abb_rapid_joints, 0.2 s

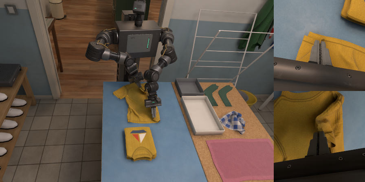R joints 107 26 -113 129 -45 -6 20, 416 -58 885, 7 43 -90, 16 89 43, 2. L joints 97 -16 -118 48 -61 -5 -29, 709 -42 863, 52 4 -85, -10 -99 -11, 3. Torso joints 649. Base. Camera 1455 -510 1889, -67 28 -68, 29 95 11
T_ROB_R: MoveAbsJ [106.9,25.6,-112.5,129.1,-44.8,-6.0,20.3], vmax, fine, tool0;
T_ROB_R: g_MoveTo 2.3;
T_ROB_L: MoveAbsJ [97.2,-16.4,-118.5,48.2,-61.5,-5.1,-29.0], vmax, fine, tool0;
T_ROB_L: g_MoveTo 3.0;
Set_torso [649.4];
Set_base [0.0,0.0,0.0];

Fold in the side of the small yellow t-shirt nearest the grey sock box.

T_ROB_R: MoveAbsJ [103.6,28.6,-113.9,130.0,-43.0,-9.6,16.0], vmax, fine, tool0;
T_ROB_R: g_MoveTo 0.0;
T_ROB_L: MoveAbsJ [95.4,-18.6,-118.1,44.1,-62.8,-6.2,-30.5], vmax, fine, tool0;
T_ROB_L: g_MoveTo 0.0;
Set_torso [648.4];
